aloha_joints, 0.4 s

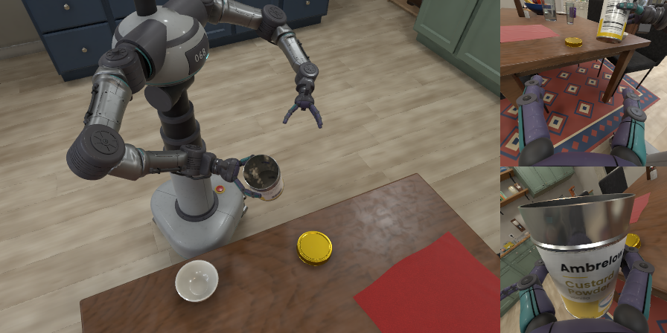R joints 91 72 47 126 -45 61 63, 386 -241 128, 99 10 -5, 7 -90 -44, 70, tips 0 -42 96, 8 40 97, -8 40 97. L joints 65 40 90 81 -14 -31 -13, 407 31 77, 24 -94 -25, -97 -24 0, 83, tips 0 50 96, 8 -49 97, -8 -50 97. Torso joints 258. Camera 560 -713 743, -26 60 -75, 93 38 -2
[1.126, 0.697, 1.570, 1.415, -0.243, -0.537, -0.224, 1.00, 0.000, 0.050, 0.096, 0.008, -0.049, 0.097, -0.008, -0.050, 0.097, 1.591, 1.256, 0.813, 2.201, -0.786, 1.057, 1.096, 0.84, 0.000, -0.042, 0.096, 0.008, 0.040, 0.097, -0.008, 0.040, 0.097, 0.258]

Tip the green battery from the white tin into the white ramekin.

[1.126, 0.697, 1.570, 1.415, -0.242, -0.537, -0.225, 1.00, 0.000, 0.050, 0.096, 0.008, -0.049, 0.097, -0.008, -0.050, 0.097, 1.656, 1.490, 0.846, 2.265, -0.538, 0.967, 1.280, 0.67, 0.000, 0.006, 0.084, 0.008, 0.000, 0.090, -0.008, 0.000, 0.090, 0.258]
